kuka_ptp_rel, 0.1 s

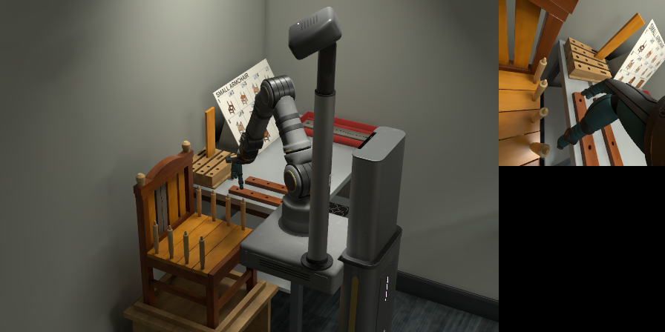R joints 31 31 -4 118 4 -1 7, 432 -243 404, -2 11 -99, 72 -69 -9, 81, tips 12 -11 103, 18 86 105, 3 90 105. Torso joints 569. Base. Camera -818 1865 1782, 44 -77 -47, -87 -50 0

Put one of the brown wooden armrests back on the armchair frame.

PTP_REL {A1 -0.11, A2 2.36, A3 -2.44, A4 -2.92, A5 -10.67, A6 2.62, A7 16.39}
